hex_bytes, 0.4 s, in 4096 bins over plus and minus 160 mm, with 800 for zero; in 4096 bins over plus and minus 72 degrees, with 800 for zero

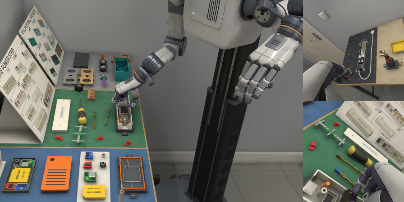R -37 781 1307, 0 100 1, -99 1 -11, 5, tips 18 32 107, 18 60 107, 6 45 64, -10 42 58, -22 42 52. L 284 380 771, 0 100 0, 78 0 62, 96, tips 15 12 123, 21 -106 124, 4 -106 125, -13 -107 122, -28 -104 102. Base. Camera 846, 5 49 87, 100 -10 0

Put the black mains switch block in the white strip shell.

8C27F680C7D3768819FFF800800800800800800800800800800800800800800800800800800800800800000800800800800800800800800800800800800800800800800800800
